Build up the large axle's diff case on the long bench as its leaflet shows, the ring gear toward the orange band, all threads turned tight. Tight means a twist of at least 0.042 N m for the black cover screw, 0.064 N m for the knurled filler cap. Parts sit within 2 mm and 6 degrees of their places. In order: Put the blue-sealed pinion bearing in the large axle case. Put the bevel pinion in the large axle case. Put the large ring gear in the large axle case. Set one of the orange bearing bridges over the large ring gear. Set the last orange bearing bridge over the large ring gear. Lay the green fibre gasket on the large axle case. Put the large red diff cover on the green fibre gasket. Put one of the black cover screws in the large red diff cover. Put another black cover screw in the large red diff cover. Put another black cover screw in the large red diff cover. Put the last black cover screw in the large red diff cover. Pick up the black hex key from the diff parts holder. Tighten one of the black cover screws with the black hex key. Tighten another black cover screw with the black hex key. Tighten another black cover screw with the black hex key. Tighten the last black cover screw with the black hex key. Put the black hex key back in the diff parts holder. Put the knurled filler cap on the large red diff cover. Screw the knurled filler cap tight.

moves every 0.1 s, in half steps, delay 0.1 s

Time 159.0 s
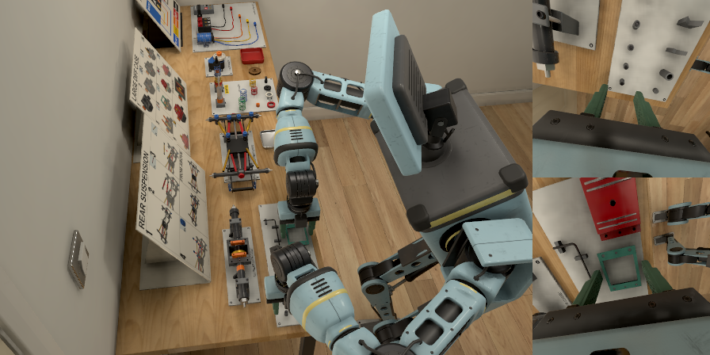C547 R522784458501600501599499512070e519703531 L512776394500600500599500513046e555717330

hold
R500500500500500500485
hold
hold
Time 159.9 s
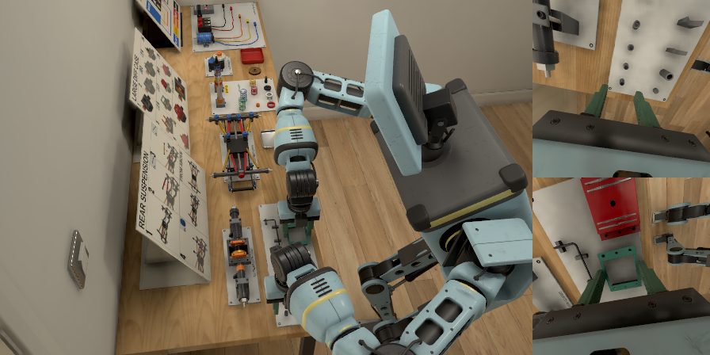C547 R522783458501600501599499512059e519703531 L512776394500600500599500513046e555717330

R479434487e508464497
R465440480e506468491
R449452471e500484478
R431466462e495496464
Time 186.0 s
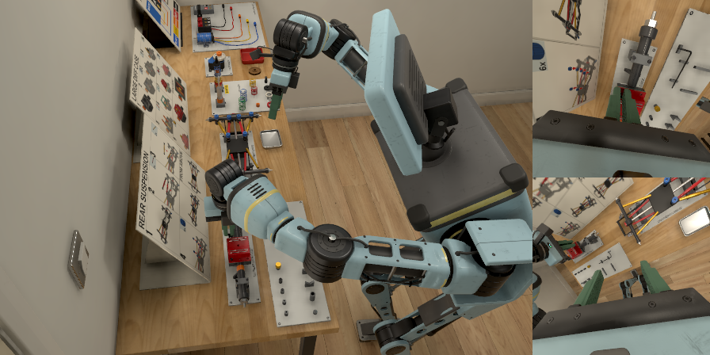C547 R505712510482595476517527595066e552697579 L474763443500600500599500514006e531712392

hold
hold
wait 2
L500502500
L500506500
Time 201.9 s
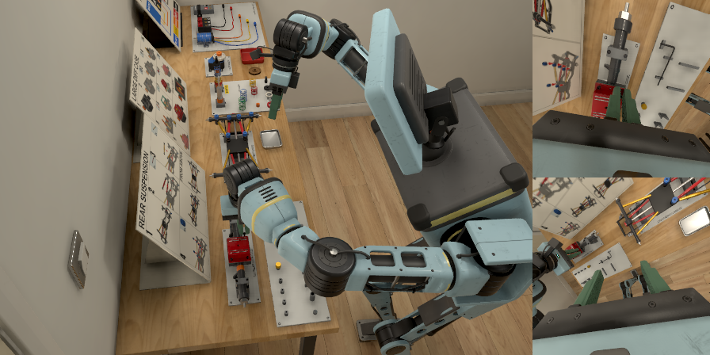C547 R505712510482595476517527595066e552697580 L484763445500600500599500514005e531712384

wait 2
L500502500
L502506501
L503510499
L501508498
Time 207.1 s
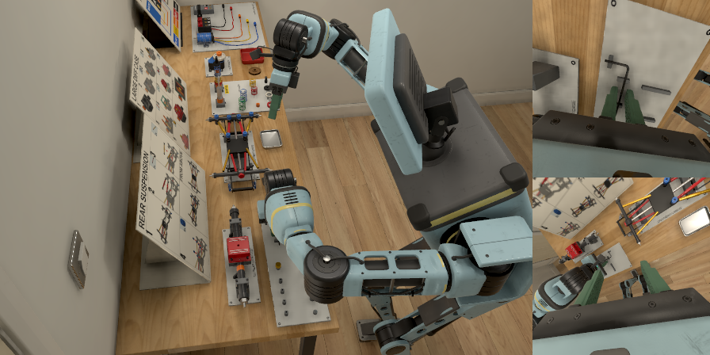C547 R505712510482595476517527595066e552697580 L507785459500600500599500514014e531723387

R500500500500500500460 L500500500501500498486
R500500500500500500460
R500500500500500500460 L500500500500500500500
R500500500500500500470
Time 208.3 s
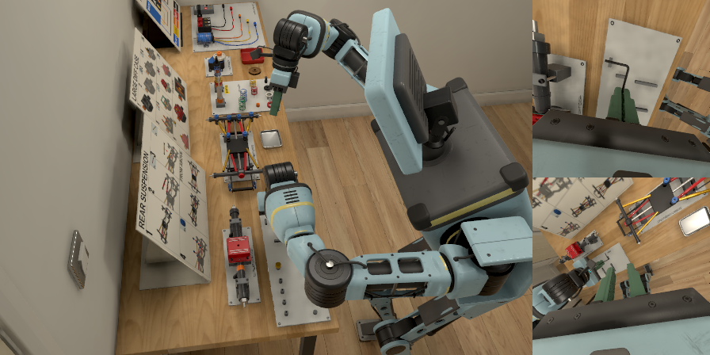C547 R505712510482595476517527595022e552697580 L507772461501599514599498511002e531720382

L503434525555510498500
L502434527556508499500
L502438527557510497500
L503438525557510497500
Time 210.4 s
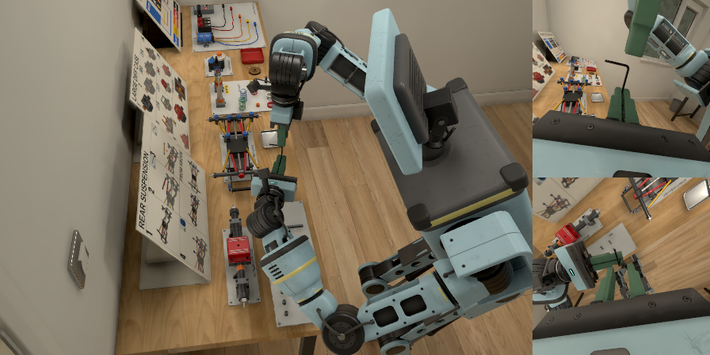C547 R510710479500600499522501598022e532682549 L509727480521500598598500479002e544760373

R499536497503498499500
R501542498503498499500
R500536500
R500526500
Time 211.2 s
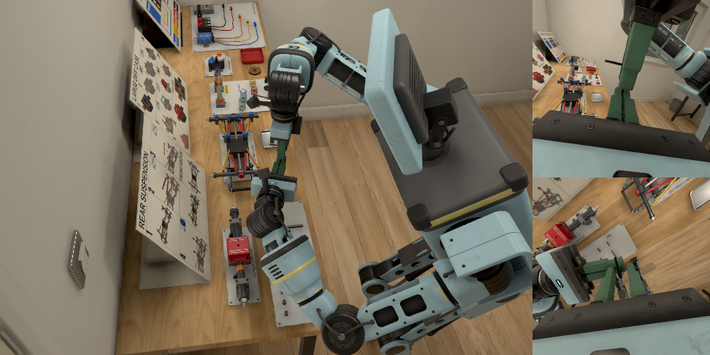C547 R510722479500600501520499598022e531687549 L509727480521500598598500479002e544760373

hold
hold
R500500500500500500478
hold
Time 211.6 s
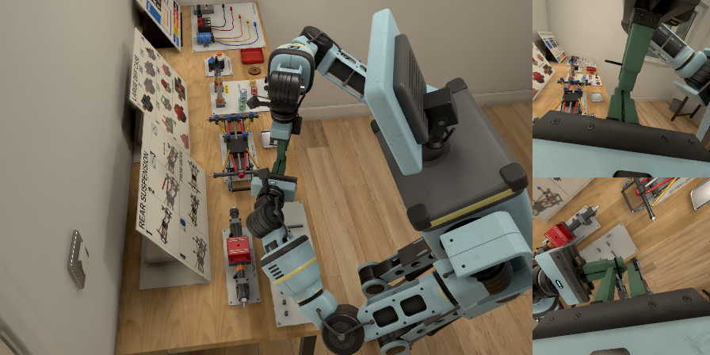C547 R510721479500600501520499598020e531686549 L509727480521500598598500479002e544760373

hold
hold
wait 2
L500500500500500500514
hold
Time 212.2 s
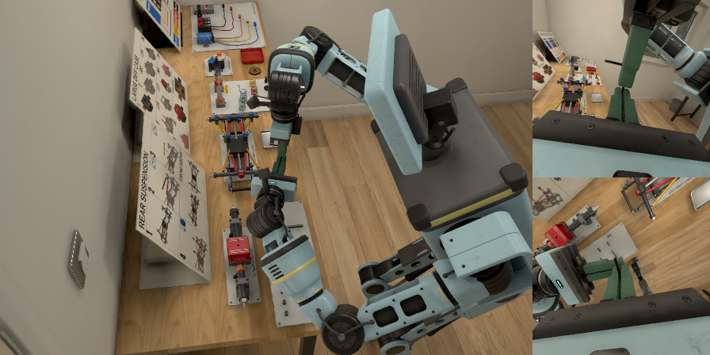C547 R510721479500600501520499598002e531686550 L509727480521500598598500479002e544760374

hold
hold
L499500487
L494500465
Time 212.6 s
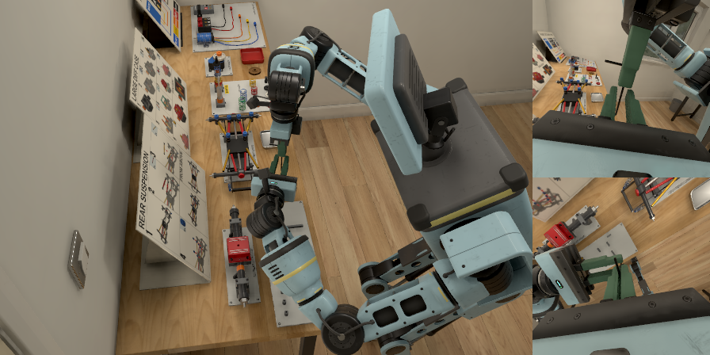C547 R510722479500600501520499598002e531686549 L509727480521500598598500479016e544760374

L491502441498498499500
L496506419496496500500
R494504489500496500500 L507514408491492501500e533498416
R481512471500492500500 L519522409487484501500e546496402
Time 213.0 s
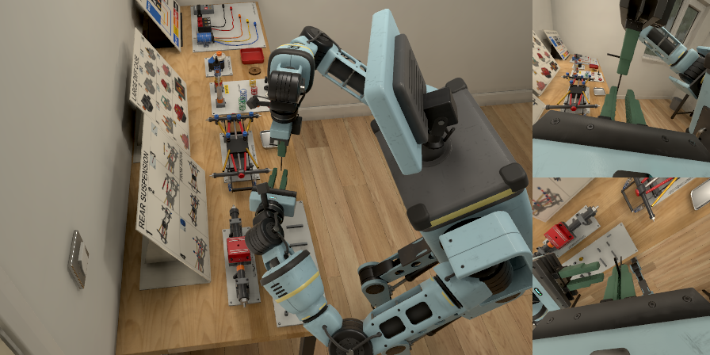C547 R510722479500600501520499598002e531686550 L508728465518503598598500482016e547760365

R464522449500486500500 L530528413485480500500e557492396
R451530429499480502500 L537532413483478500500e566488395
R445532418499478502500 L539530414480478501500e572480400
R443534417499478502500 L540530415480478501500e578474406
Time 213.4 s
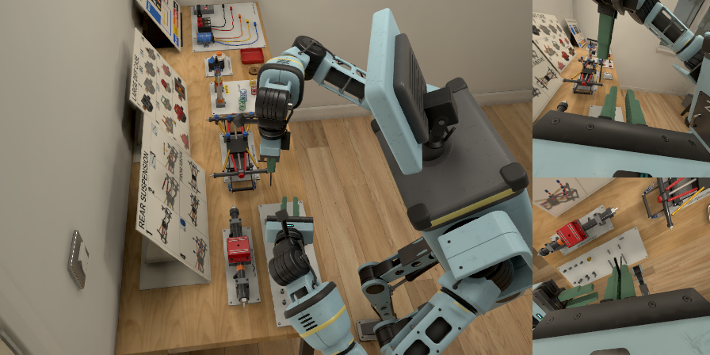C547 R501727466500600501508499600002e526688539 L515734446502515599600499498016e559759342

R445538418499478502500 L537528424482480502500e575472420
R448542421499478502500 L527522442487484501500
R453548434499482502500 L517512464491490501500
R467552454499486502500 L507508483
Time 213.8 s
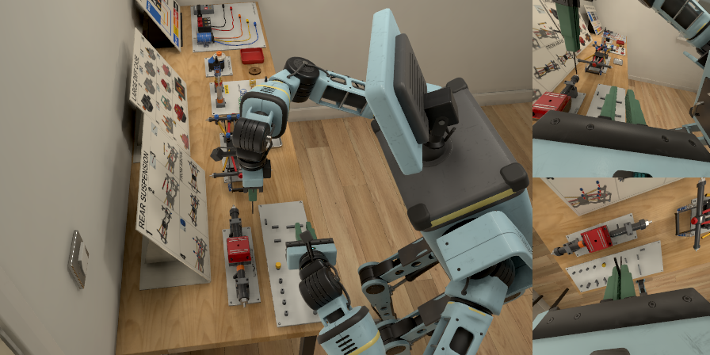C547 R490735449500600501492499600002e520692520 L522739431488526596599501513016e574753325

R480550475 L502504494498500499500
R491544490497498501500 L501500498498500499500
R499532497
R500518500
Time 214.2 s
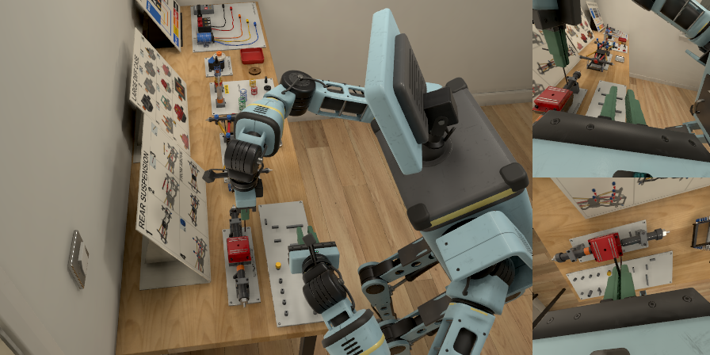C547 R486746444500600500487500599002e518698513 L522740429487528595599501513016e577752322

hold
R500502500
hold
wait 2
R498504499501496498500
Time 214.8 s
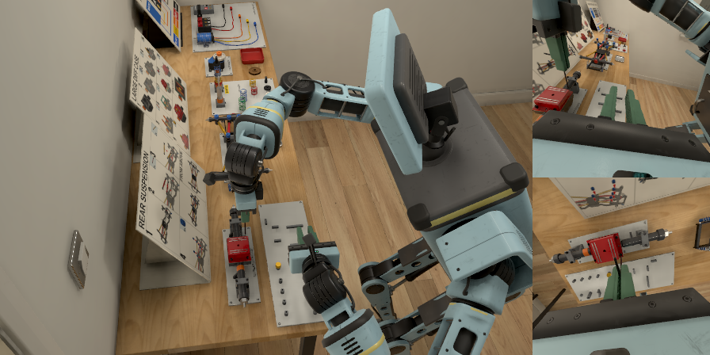C547 R486747444500600500487500599002e518700514 L522740429487528595599501513016e577752322

R498510499501494498500
R498512499500496500500
R500510500500496500500
R500510500
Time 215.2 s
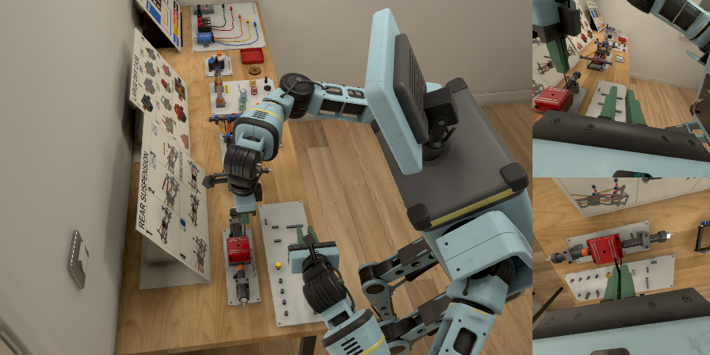C547 R485749444500600500484500599002e518701513 L522740429487528595599501513016e577752322

R500512500500506500500
R500508500500542500500
R500510500500580500500
R500508500500598500500e503488499
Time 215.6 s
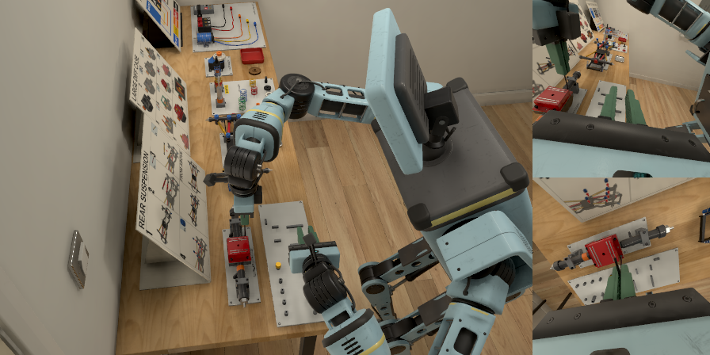C547 R486750444500600500505500600002e518701513 L522740429487528595599501513016e577752322

R500508500500602500500
R499508502500602500500
R497508501500602500500
R497508501500604500500
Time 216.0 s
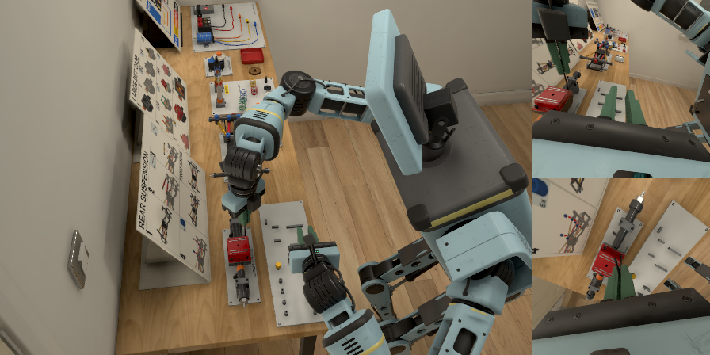C547 R486750443500600499572500569002e518699513 L522740429487528595599501513016e577752322

R499506502500604500500
R499506502502602501500
R499506502502602501500e503484493
R499506502502604501500
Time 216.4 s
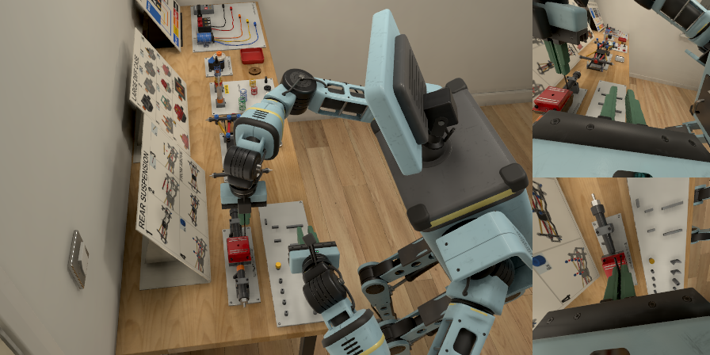C547 R485750443500600499600500499002e518697513 L522740429487528595599501513016e577752322

R499504502500604500500
R499502502500602500500
R499502502500602500500
R499502502500602500500e506480496
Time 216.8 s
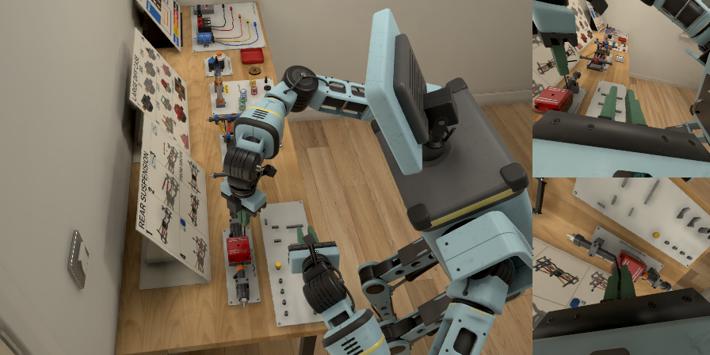C547 R485750443500600499571499429002e519695513 L522740429487528595599501513016e577752322

R499502502500600500500
R499502502502600501500
R499502502502602501500
R499502502500602500500
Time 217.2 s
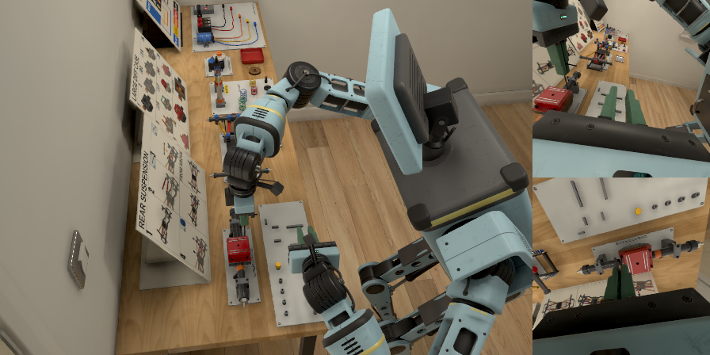C547 R485750443500600499502499400002e520691512 L522740429487528595599501513016e577752322

R499502502500602500500
R499502502502602501500
R499502502502602501500e508480490
R499502502500602500500
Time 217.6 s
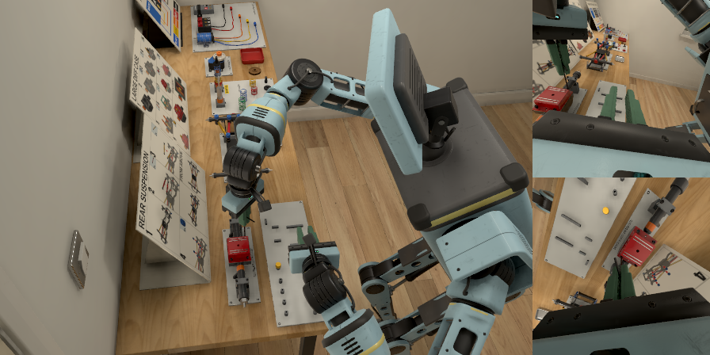C547 R485751443501600499432500427002e521688511 L522740429487528595599501513016e577752322

R499500502500602500500
R499500502502602501500 L499500502
R499500502502594501500e511478489
R499500502502558501500
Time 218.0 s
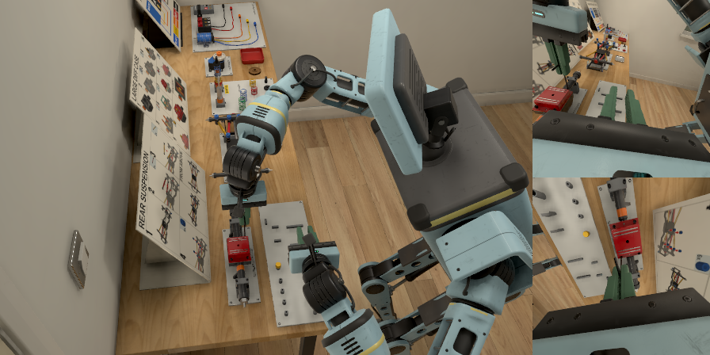C547 R485751443501600499400501495002e523684510 L522740429487528595599501513016e577752322

R499500502502520501500
hold
hold
R499496502
R499492502502492501500
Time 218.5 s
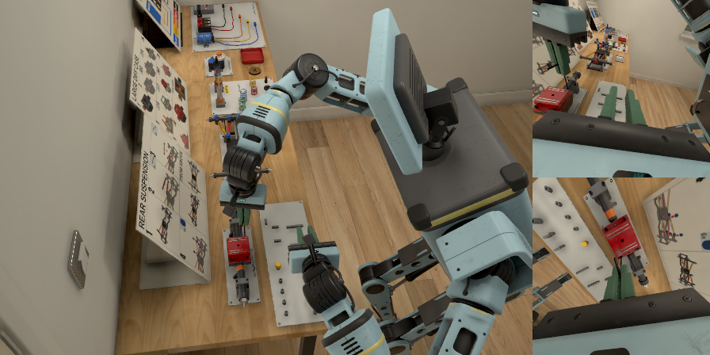C547 R485751443501600499401501512002e524682509 L522740429487528595599501513016e577752323

R500490500502454501500
R500492500500412500500
R500498500501394498500
R500502500501392498500
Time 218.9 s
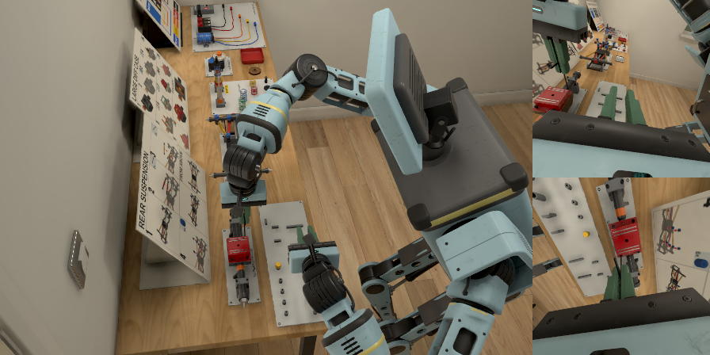C547 R485749443500600500402500478002e523684510 L522740429487528595599501513016e577752323

R499500497500390500500
R500500500500390500500
R500500500500390500500e495512502
R501500498500390500500
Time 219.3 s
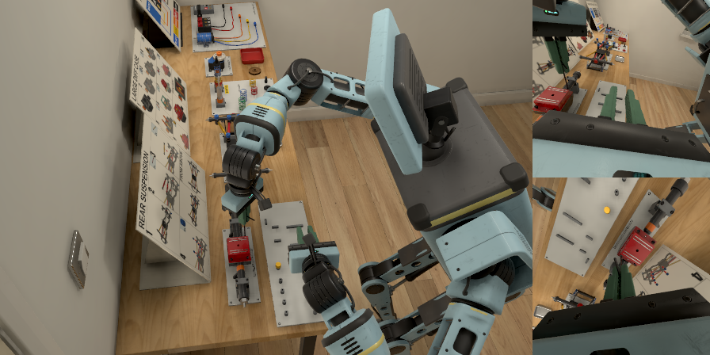C547 R485749443501600500450500414002e521689511 L522740429487528595599501513016e577752323

R501500498500390500500
R500502500500390500500
R500500500500390500500
R503500499500390500500
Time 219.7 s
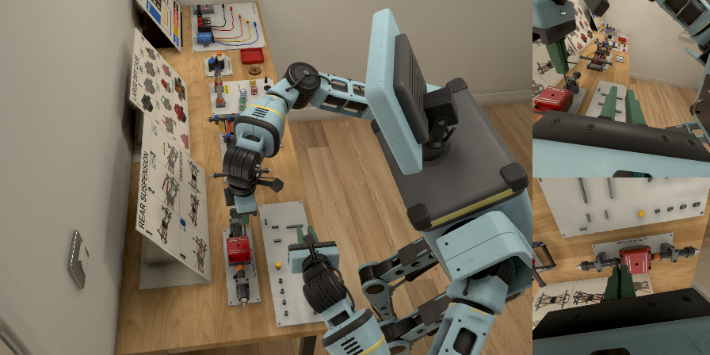C547 R485749443501600500531500405002e520692512 L522740429487528595599501513016e577752323

R503500499500390500500
R500502500502390501500e498506499
R500502500503390499500
R501498498501390498500
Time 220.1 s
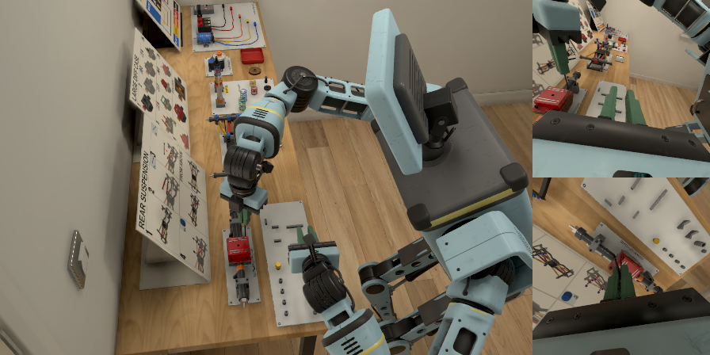C547 R485750443500600500591500459002e519695513 L522740429487528595599501513016e577752323

R500500500500392500500
R500500500500390500500
R500500500501390498500
R500500500501390498500
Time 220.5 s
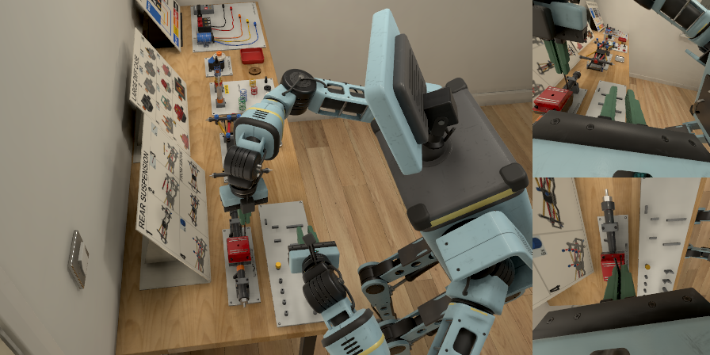C547 R485749443500600500592500540002e518698513 L522740429487528595599501513016e577752323

R500502500500390500500
R500500500500390500500e499504502
R500500500500390500500
R500500500500390500500
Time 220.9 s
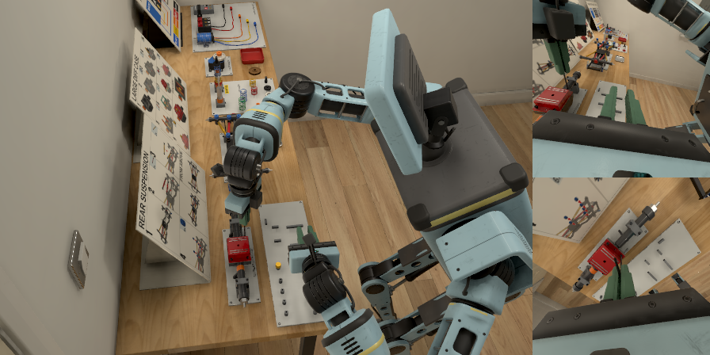C547 R485749443501600500533500595002e518700513 L522740429487528595599501513016e577752323

R499502502501390498500
R499500502503398499500
R500506500500436500500
R501512498500484500500
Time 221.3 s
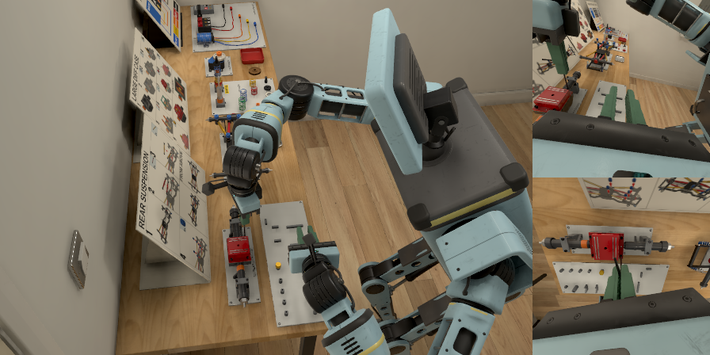C547 R485749444501600500454500589002e517702513 L522740429487528595599501513016e577752323

R500510500500542500500
R500504500500588500500
R500504500499608502500e503486503
R500504500499612502500
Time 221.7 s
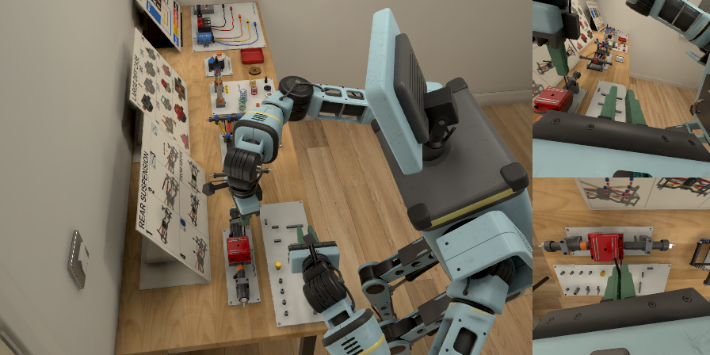C547 R485751443501600500475500597002e517703513 L522740429487528595599501513016e577752323

R500504500500612500500
R500502500500612500500
R500502500500612500500
R500502500500610500500e504484500
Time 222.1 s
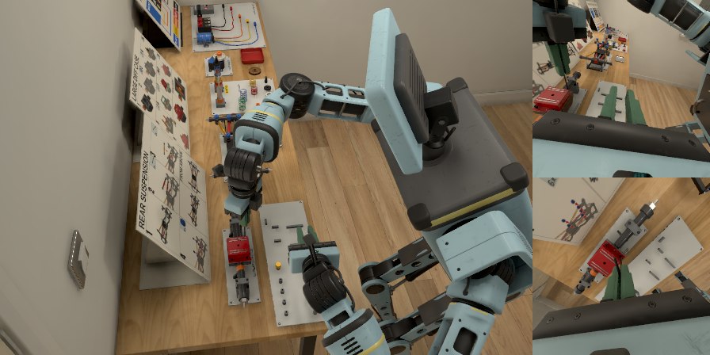C547 R485751443500600500556500583002e518700513 L522740429487528595599501513016e577752323

R499502502500610500500
R500502500500610500500
R499502502500610500500
R499502502500610500500
